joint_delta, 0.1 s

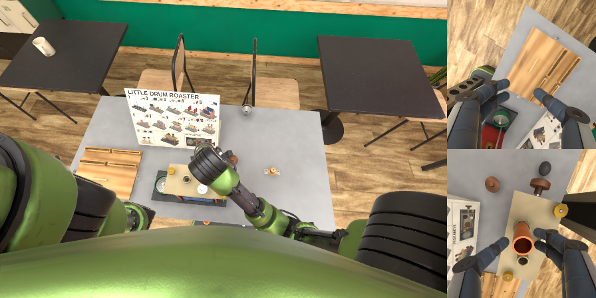R joints -61 -2 129 -24 -96 -148, 296 83 231, -3 -1 -100, -94 -34 3, 40, tips 0 -29 145, 12 28 146, -12 28 147. L joints 78 4 123 31 -99 139, 221 602 234, 0 0 -100, 91 41 0, 38, tips 0 28 145, 12 -27 146, -12 -27 146. Torso joints 722. Base. Camera 91 8 896, 40 4 -91, 10 -100 0

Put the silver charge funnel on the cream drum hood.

R501506508500488494505t500495500i500505500m500505500 L500500500500500500501t500500500i500500500m500500500 B500500500
